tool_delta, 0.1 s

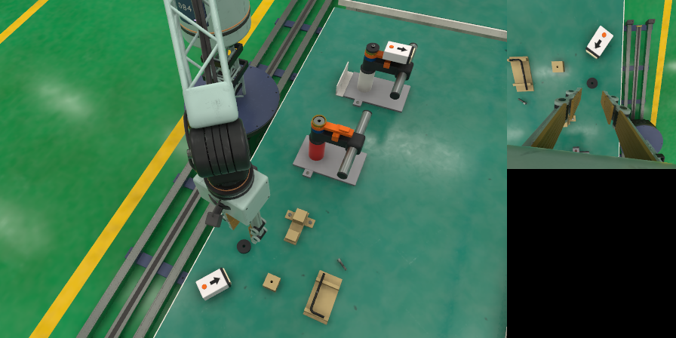R -95 836 358, 1 100 2, -82 -1 58, 52. Camera 922, -8 85 53, 100 9 0

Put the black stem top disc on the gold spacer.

R519500526501502500500
